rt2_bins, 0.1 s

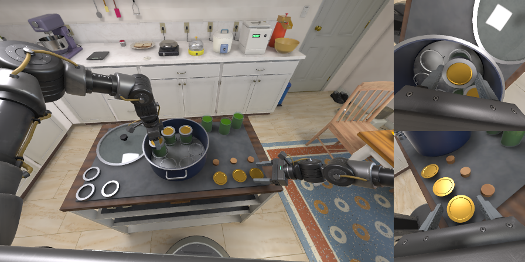R 462 -274 48, 26 72 -65, 94 -34 0, 80. L 556 215 143, 0 1 -100, 92 38 0, 72. Camera 131 4 684, 68 3 -73, 4 -100 0

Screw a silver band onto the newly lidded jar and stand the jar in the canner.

0 128 128 127 128 128 128 71 128 128 123 127 128 131 110
